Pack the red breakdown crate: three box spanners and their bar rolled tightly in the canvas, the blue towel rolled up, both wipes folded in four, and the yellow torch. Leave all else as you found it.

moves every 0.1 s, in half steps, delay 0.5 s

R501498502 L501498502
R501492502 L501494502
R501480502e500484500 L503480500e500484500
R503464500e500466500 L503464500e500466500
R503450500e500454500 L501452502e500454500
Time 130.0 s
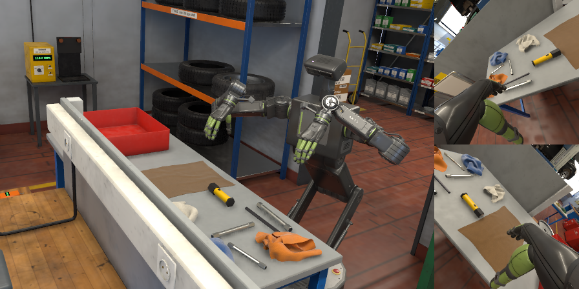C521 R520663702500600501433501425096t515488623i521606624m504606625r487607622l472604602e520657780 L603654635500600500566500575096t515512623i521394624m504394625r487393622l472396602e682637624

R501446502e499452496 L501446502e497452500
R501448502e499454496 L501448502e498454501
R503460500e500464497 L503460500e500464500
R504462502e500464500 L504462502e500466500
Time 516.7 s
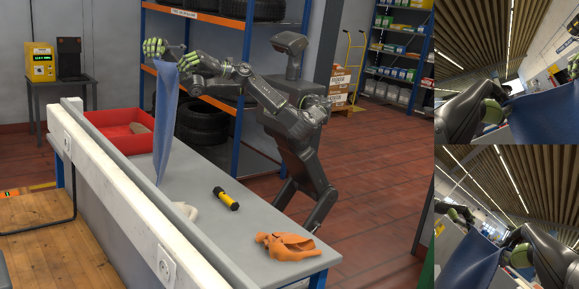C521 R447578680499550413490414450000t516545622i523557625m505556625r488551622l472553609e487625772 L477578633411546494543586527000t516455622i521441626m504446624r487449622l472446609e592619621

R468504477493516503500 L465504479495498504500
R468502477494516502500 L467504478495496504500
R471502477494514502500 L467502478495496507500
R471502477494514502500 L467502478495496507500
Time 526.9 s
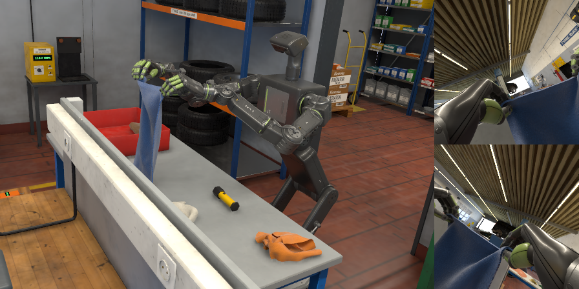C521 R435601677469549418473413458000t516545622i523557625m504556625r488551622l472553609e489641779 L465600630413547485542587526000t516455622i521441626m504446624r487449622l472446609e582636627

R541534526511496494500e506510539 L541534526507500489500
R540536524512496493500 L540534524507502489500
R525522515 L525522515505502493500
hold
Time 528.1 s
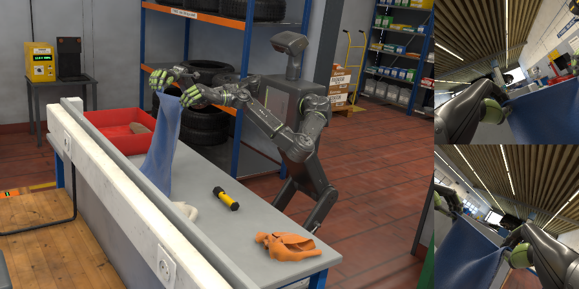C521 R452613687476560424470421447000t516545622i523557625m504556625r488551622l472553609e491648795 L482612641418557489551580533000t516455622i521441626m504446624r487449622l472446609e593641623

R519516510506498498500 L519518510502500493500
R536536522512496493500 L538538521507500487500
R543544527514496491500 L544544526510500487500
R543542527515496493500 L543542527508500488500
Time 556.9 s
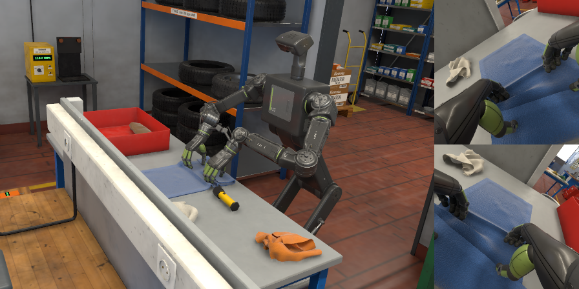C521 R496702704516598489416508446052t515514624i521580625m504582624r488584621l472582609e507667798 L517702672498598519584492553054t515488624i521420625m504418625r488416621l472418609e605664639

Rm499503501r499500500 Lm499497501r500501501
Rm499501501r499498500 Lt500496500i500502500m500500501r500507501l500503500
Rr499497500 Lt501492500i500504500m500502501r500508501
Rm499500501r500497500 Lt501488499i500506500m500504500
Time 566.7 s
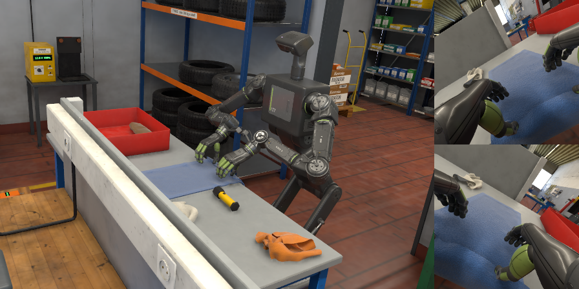C521 R508701712490596473418477448058t515510624i521583625m504583625r487584622l472586609e514674811 L529700680471596503582523552060t515491624i521416626m504416625r488416622l473415610e619671640

Rt497493500 Lt498505501
hold
hold
Rt497493500 Lt498505500
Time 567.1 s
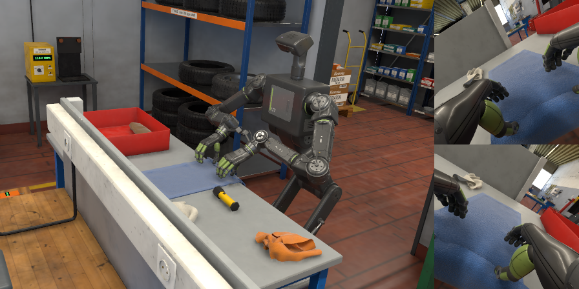C521 R508701712490596473418477448059t515510624i521583625m504583625r487584622l472586609e514674811 L529700680472596503582523552060t515491624i521416626m504416625r488416622l473415610e619671640

R507510505t497493500 L504508502
R513510510t497494500 L511510507t498505499
R519512513500500503500 L519512510498500501500
R520514515498500504500t498492499 L521512514497500503500t498506499r500501500
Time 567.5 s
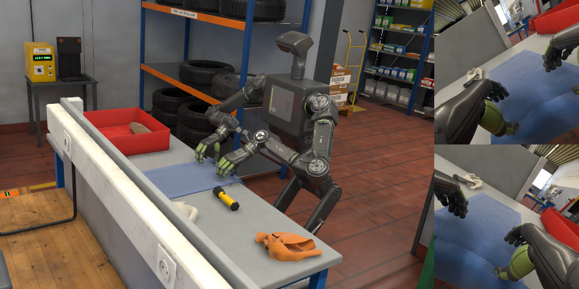C521 R508701712491596473418477448058t515510624i521583625m504583625r487584622l472586609e514674811 L529700680472596503582523552060t515491625i521416626m504416625r488416622l473415610e619671640

R520514515t498491499 L520512512497500503500r500500499l500499500
R520514515498500504500 L516506510498500504500t499502500
R516498510t500501500 L516498510498500504500t501498500
R516490510t502505500 L515490509t501496500e502498499
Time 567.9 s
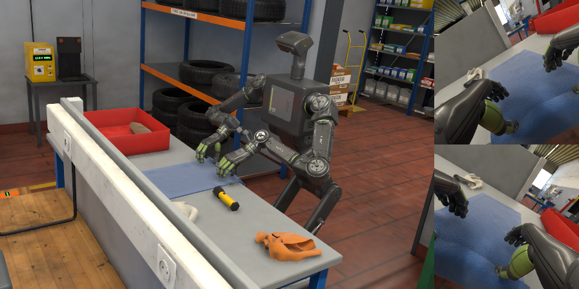C521 R510701713490596473418477448056t515512625i521583625m504583625r487584622l472586609e514674812 L530700681471596503582523552058t515488625i521416626m504416625r488416622l473415610e619672640

R512482508500500503500t502506501e494494499 L512484506t501496500r500500501e495494497
R505476503 L505476503t501497500e491492495
R499470498502500499500t501503500 L499470498500500497500t501497500i500501500m500501500l500501500
R493464495502500496500 L493464495t501499500
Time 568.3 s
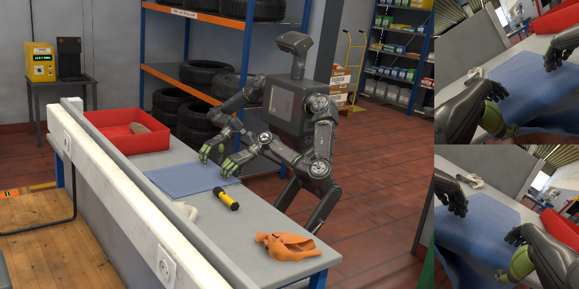C521 R513703715489595472418475448064t513504624i521583625m504583625r487584622l472586609e517675814 L534702683470595502582525552064t513495624i521416626m504416625r488416621l472414609e622674641

R489460493502500496500 L489460493502500496500
R488458492502500496500 L487458493
R491466492 L489466493503500497500
L496482498502500499500
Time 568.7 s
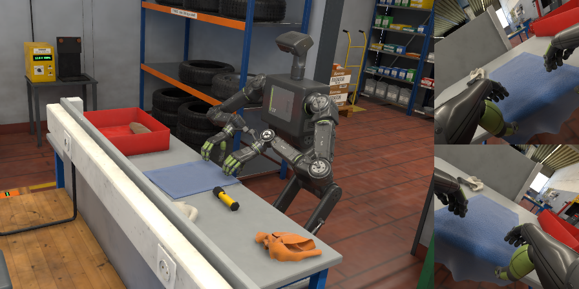C521 R515699717487595472419474448059t515509625i521583625m504583625r487584622l472586609e516675815 L536698684469595501581526552060t515491624i521416626m504416625r488416622l472414610e622673641

hold
R501498502
hold
hold
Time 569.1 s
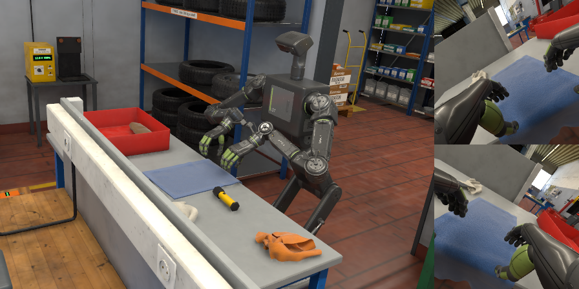C521 R512691715490596473418477448057t515511624i521583625m504583625r487584622l472586609e513672811 L533690682471596502582523552058t515490624i521417626m504417625r488416622l472415610e617670639

hold
R501498502
hold
hold
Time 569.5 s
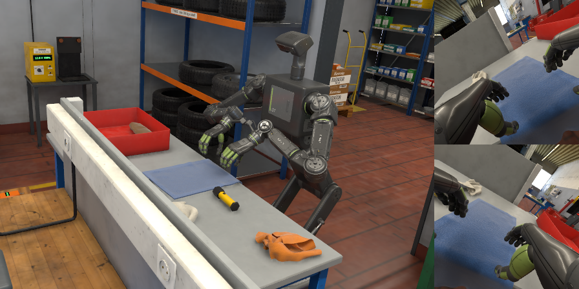C521 R512690715490596473418477448057t515511624i521583625m504583625r487584622l472586609e512672810 L533689682472596503582523552058t515490624i521417626m504417625r488416622l472415610e616669639

hold
hold
hold
hold
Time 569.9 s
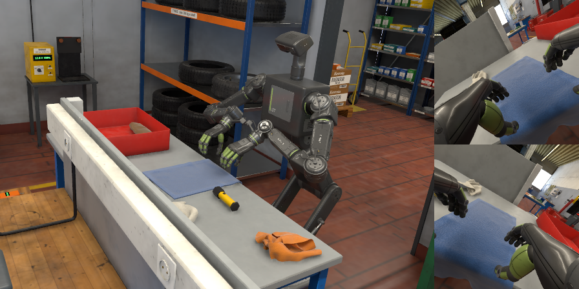C521 R512690715490596473418477448057t515511624i521583625m504583625r487584622l472586609e512672810 L533689682472596503582523552058t515490624i521417626m504417625r488416622l472415610e616669639

hold
hold
hold
hold
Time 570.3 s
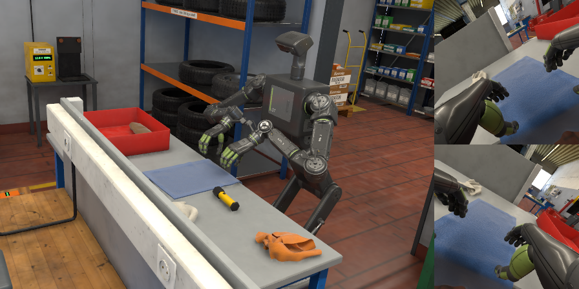C521 R512690715490596473418477448057t515511624i521583625m504583625r487584622l472586609e512672810 L533689682472596503582523552058t515490624i521417626m504417625r488416622l472415610e616669639

hold
R475500482498500504500t500503500i500497500m500498500r500498500l500498500 L476500481497500503500t500497500i500502500m500502500r500502500l500501500
R450502461496500508500t500504500i500498500m500499500r500494500l500494500e489490483 L451502462495500507500t500496500m500501500r500506500l500505500
R438502452495500509500t500511500i500495500m500497500 L442504454495500509500t500489500i500505500m500503500
R441502453494500508500t500505500i500495500m500495500r500495500l500496500 L443502456495500509500t500495500i500505500m500505500r500505500e492488494
R443502456494500508500t500504500i500495500r500496500l500496500 L445502457495500509500t500496500i500505500m500505500r500504500l500503500e488490494
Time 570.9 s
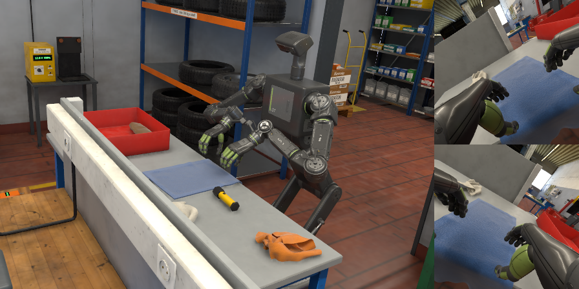C521 R512690715490596473418477448057t515511624i521583625m504583625r487584622l472586609e512672810 L533689682472596503582523552058t515490624i521417626m504417625r488416622l472415610e616669639

R442500457495500509500t500503500i500495500m500495500r500495500l500496500 L446502459493500511500t500497500i500506500m500505500r500505500l500503500e486494499
R442500457495500509500i500495500m500495500l500496500 L443500459493500511500i500505500m500505500r500505500l500503500
R441500456493500511500t500503500i500495500m500495500r500495500l500496500 L442500457495500509500t500497500i500506500m500505500r500506500l500503500
R442502454492500509500t500503500i500495500m500495500r500496500l500496500 L442502457495500509500t500497500m500505500l500503500
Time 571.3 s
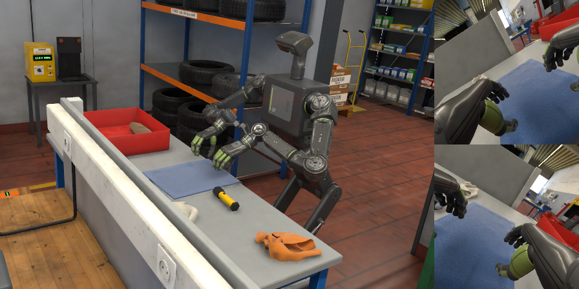C521 R503691708486595471419472449051t515515624i521581625m504582625r487579622l472581609e510670807 L524690675468595500581527552052t515486624i521419626m504418625r488420622l473419610e615668638

R442504454494500508500t500503500i500495500m500495500r500494500l500495500e496494467 L445502457495500509500t500496500i500506500m500505500r500506500l500504500
R442502457495500509500t500503500i500495500m500495500l500495500e495492465 L446504459495500509500m500505500l500504500
R446504459495500509500t500504500i500495500m500495500r500494500l500495500e497496464 L447506460493500511500t500496500i500506500m500505500r500506500l500504500
R450512461494500508500t500504500i500496500m500495500l500495500e502500465 L453512464495500509500t500496500m500505500l500504500
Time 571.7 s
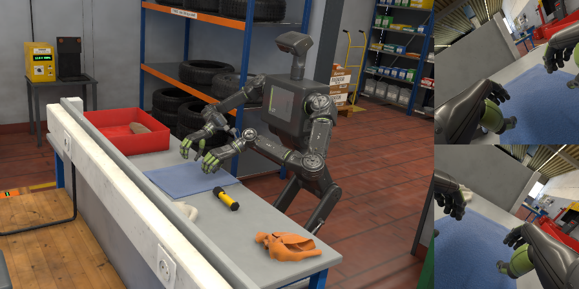C521 R488692696480592467421464450038t515521624i521573625m504575625r487573622l472576609e509670801 L509691664461592495579536550039t515480624i521427626m504426625r488426622l472423610e612666638

R454514465494500508500t500504500i500495500m500495500r500495500l500494500e503502466 L456514468496500508500t500496500i500505500m500505500r500505500l500505500
R463518473495500507500t500504500i500496500m500495500 L463518473495498507500t500496500m500505500l500505500
R472524479497500505500t500504500i500496500m500495500r500497500l501496500 L471524480495498507500t500496500i500503500m500504500r500503500l500505500
R479524484497500505500t500504500i500498500 L480524485t499496500l500505500
